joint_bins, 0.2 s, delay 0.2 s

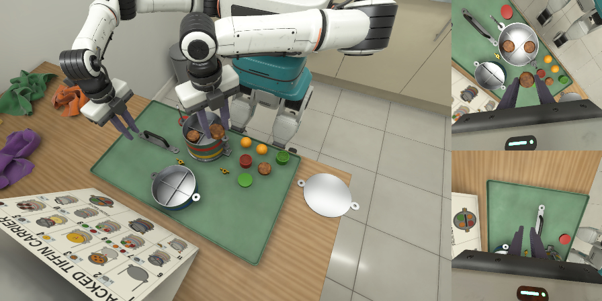R joints 110 31 -108 64 -71 91 -59, 579 -247 123, 0 0 -100, -100 0 0, 18. L joints 120 9 -103 69 -60 94 -67, 495 29 200, -1 1 -100, -83 56 1, 42. Torso joints 305. Base. Camera 782 253 679, -42 -30 -85, -47 88 -7

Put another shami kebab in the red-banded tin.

128 129 128 129 128 128 128 37 118 122 125 134 121 117 129 80 128 128 128 128
